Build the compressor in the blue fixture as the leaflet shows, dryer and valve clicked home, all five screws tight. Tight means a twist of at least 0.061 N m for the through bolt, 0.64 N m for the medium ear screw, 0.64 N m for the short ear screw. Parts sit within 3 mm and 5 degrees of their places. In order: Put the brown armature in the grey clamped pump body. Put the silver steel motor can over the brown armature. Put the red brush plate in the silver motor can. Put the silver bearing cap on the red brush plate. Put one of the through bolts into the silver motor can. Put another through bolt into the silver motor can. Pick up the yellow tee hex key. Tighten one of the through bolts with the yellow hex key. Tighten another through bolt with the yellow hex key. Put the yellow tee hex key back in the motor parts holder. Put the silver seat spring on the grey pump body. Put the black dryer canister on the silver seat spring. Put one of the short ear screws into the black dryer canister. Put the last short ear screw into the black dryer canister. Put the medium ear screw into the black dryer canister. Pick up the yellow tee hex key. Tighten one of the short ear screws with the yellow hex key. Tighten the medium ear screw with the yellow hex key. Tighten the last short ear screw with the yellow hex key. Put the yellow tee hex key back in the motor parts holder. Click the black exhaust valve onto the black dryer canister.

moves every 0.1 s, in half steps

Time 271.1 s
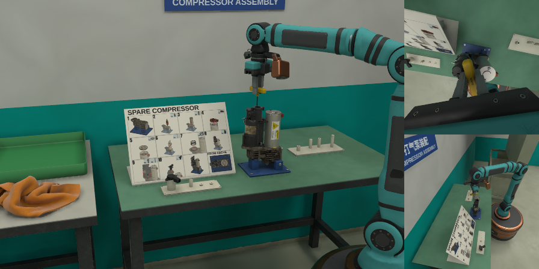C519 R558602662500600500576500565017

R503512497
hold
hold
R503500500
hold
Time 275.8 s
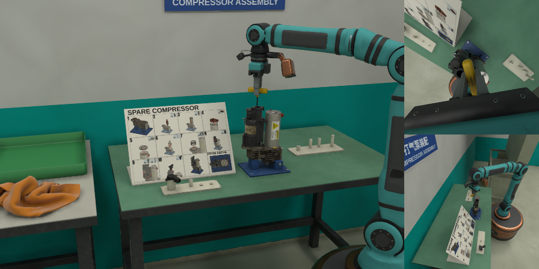C519 R558603662500600500536500593017

R502494499500374500500
R502496499500358500500
R502498500500352500500
R502498498502350500500
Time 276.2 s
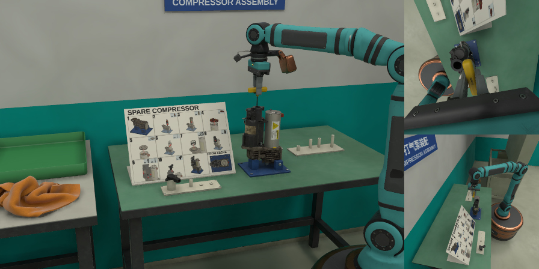C519 R558602662500600499463501593017

R502498499502350501500
R503498499502348501500
R503496500500348500500
R502496499500348500500
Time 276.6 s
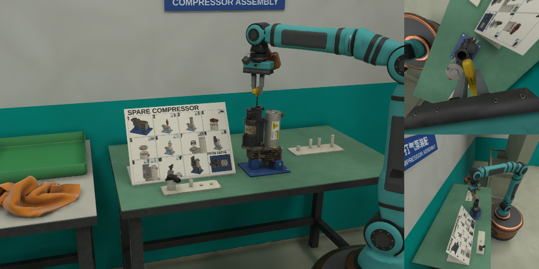C519 R558602662500600500412500547017

R502496499500348500500
R503498497501348502500
R504498498500348502500
R504498499500350502500
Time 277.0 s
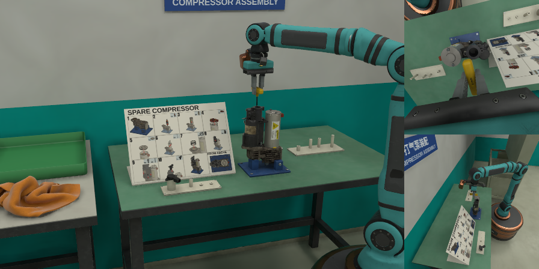C519 R558602662501600500405501468017

R503496499500350500500
R503496499500350500500
R503496500500348500500
R502498499498348501500
